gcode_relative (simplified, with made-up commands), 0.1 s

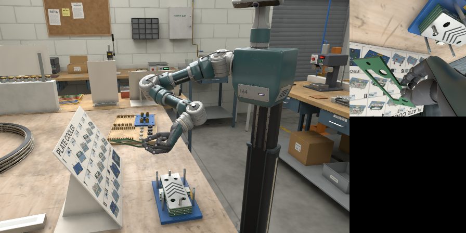R 497 -183 164, 80 -60 4, 36 42 -83, 0, tips 14 41 125, 23 55 125, 5 55 125, -10 43 56, -22 42 51. Base. Camera 1009 478 545, -67 -67 -32, -71 71 0

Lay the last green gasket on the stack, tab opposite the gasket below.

G91 G1 X-0.5 Y14.0 Z-2.9 A-2.1 B1.9 C2.9 S0.0
